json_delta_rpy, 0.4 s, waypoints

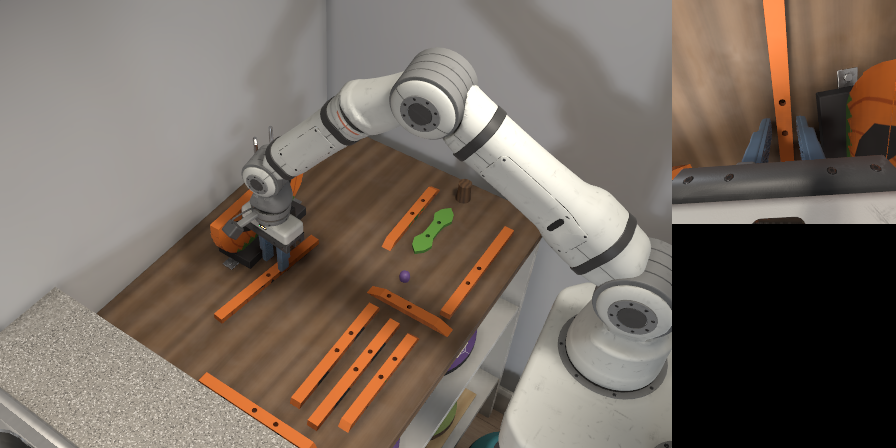R 665 18 40, 0 0 -100, 98 -22 0, 29. Base. Camera 106 820 1168, 32 -60 -73, -88 -48 0

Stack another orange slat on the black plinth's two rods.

{"arm": {"position": {"x": -0.5, "y": -0.5, "z": -23.1}, "rotation": {"roll": 0.0, "pitch": 0.0, "yaw": -0.3}}, "base": {"forward": 0.1, "left": 0.0, "turn_left": 0.0}}
